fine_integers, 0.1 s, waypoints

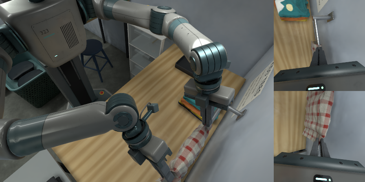R 857 -126 1105, 64 0 -77, 77 0 64, 9. L 865 108 1110, 38 1 -93, 93 1 38, 3. Base. Camera 823 -219 1608, -39 42 -82, 74 67 0
85740,-12591,110460,18193,18241,6606,896,86475,10755,111016,20026,20196,4005,263,0,0,0

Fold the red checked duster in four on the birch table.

85830,-12598,110412,18147,18283,6659,14,86497,10732,111014,20109,20121,3923,0,-6,6,-2
